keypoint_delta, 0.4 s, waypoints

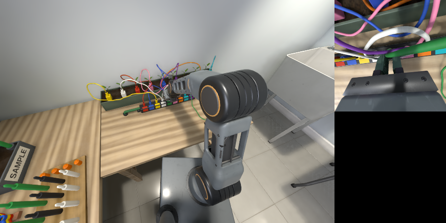R 12 530 517, -18 87 47, 94 2 33, 13. Base. Head 1 53. Camera 603, 0 80 60, 100 0 0

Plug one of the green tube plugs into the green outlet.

R501519500513503500488502491 B500500500
